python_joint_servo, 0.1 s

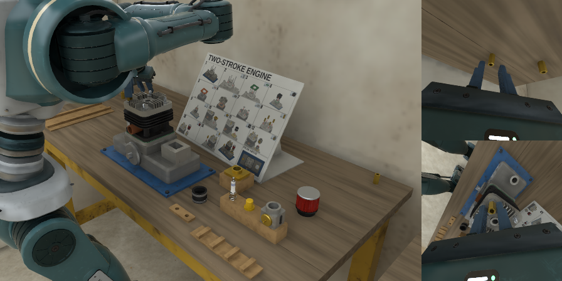R joints 91 -3 -94 99 91 -85 -38, 312 105 228, -1 0 -100, 65 76 -1, 21. L joints 67 48 -92 56 -115 44 49, 614 471 58, 42 21 -88, -46 89 -1, 29. Torso joints 438. Base. Camera -237 -821 619, 61 65 -46, 73 -69 0
right.servo_j([1.589, -0.051, -1.639, 1.732, 1.592, -1.492, -0.657])
right.gripper.move(0.021)
left.servo_j([1.174, 0.843, -1.614, 0.976, -2.000, 0.768, 0.855])
left.gripper.move(0.029)
torso.move(0.438)
base.move(0.000, 0.000, 0.000)

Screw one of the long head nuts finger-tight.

right.servo_j([1.579, -0.054, -1.634, 1.730, 1.581, -1.502, -1.174])
left.servo_j([1.171, 0.841, -1.614, 0.972, -1.999, 0.764, 0.854])
torso.move(0.440)
